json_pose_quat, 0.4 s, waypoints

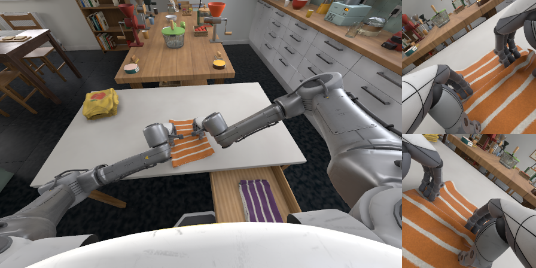R 578 -29 818, 2 9 -100, 96 27 4, 42, tips 14 22 134, 25 80 135, 6 80 135, -11 80 131. L 557 104 819, 5 -8 -100, -100 -3 -5, 54, tips 13 -16 134, 25 -86 136, 7 -85 135, -11 -86 131. Base. Camera 128 -6 1415, 60 -5 -80, -9 -100 0
{"right": {"position": [0.578, -0.029, 0.818], "rotation": [0.021, -0.604, -0.796, -0.043], "gripper": 0.042, "thumb": [0.014, 0.022, 0.134], "index": [0.025, 0.080, 0.135], "middle": [0.006, 0.080, 0.135], "ring": [-0.011, 0.080, 0.131]}, "left": {"position": [0.557, 0.104, 0.819], "rotation": [0.012, 0.715, -0.698, 0.046], "gripper": 0.054, "thumb": [0.013, -0.016, 0.134], "index": [0.025, -0.086, 0.136], "middle": [0.007, -0.085, 0.135], "ring": [-0.011, -0.086, 0.131]}, "base": [0.000, 0.000, 0.000]}

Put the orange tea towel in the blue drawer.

{"right": {"position": [0.578, -0.028, 0.815], "rotation": [0.020, -0.604, -0.795, -0.044], "gripper": 0.033, "thumb": [0.015, 0.031, 0.133], "index": [0.025, 0.074, 0.135], "middle": [0.006, 0.077, 0.134], "ring": [-0.011, 0.075, 0.131]}, "left": {"position": [0.558, 0.104, 0.817], "rotation": [0.013, 0.715, -0.698, 0.046], "gripper": 0.022, "thumb": [0.014, -0.037, 0.130], "index": [0.024, -0.073, 0.134], "middle": [0.007, -0.078, 0.134], "ring": [-0.011, -0.078, 0.131]}}
